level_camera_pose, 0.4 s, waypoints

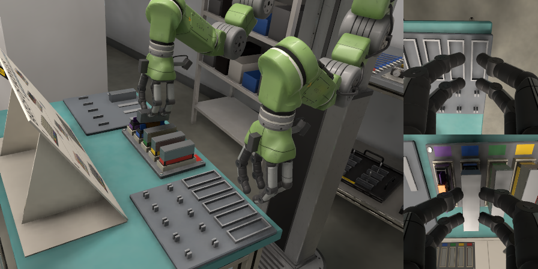R -82 445 863, -8 100 -5, 54 0 -84, 16, tips 19 -15 146, 18 17 146, -18 16 146, -18 -16 145. L 156 447 565, 0 100 0, 52 0 -85, 13, tips 19 14 146, 18 -15 146, -18 -15 146, -18 15 146. Base. Camera 542, 5 51 86, 100 -10 0
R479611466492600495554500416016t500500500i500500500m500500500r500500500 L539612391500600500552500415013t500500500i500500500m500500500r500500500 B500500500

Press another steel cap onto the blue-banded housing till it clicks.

R480615466493600494556499417001t500530483i500457472m500457471r500542473 Lm500499500
